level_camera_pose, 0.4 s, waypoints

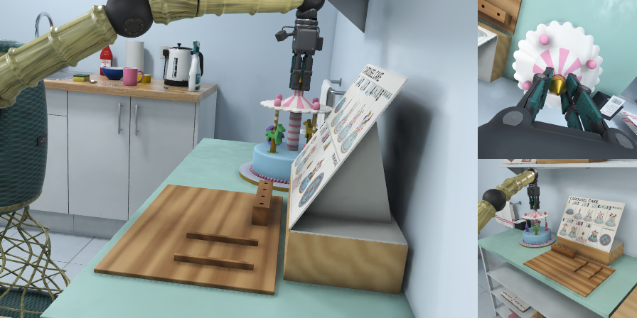R 182 127 1387, 0 100 0, -4 0 100, 26. Base. Camera 1244, 2 25 97, 100 -8 0
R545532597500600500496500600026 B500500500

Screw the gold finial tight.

R545531597500600500560500580000
